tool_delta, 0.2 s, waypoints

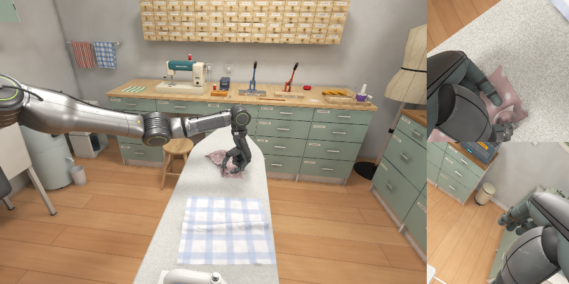R 51 -99 209, 0 100 0, 99 0 -14, 114, tips 18 -13 147, 25 124 148, 5 125 149, -15 125 145, -33 123 122. L 73 563 783, -58 82 3, -81 -58 5, 16, tips 18 -31 148, 18 -78 147, 8 -52 86, -12 -49 76, -26 -47 68. Camera 1469, 0 48 88, 100 -1 0

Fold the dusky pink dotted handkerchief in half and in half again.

R501501500500500500500 L498507484508501499503t500500500i499493502m500500501r500500502l501500502
